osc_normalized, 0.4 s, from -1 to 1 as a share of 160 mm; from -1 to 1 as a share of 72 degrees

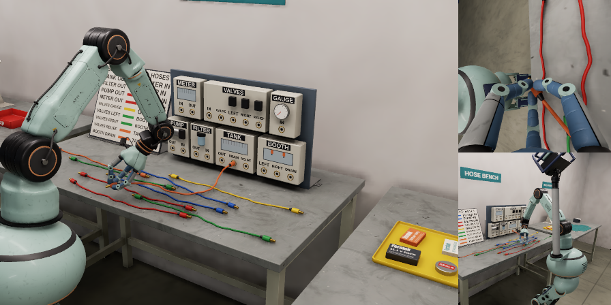R 321 67 60, -44 50 -75, 58 -47 -66, 9, tips 0 -11 146, 7 2 143, -18 6 147. Base. Camera -787 -1092 748, 79 50 -35, 53 -85 1

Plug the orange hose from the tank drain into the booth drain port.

[0.225, -0.429, 0.006, -0.171, -0.259, 0.431, 1.00, 0.000, 0.000, 0.000, 0.000, 0.000, 0.000, 0.000, 0.000, 0.000, 0.000, 0.000, 0.000]
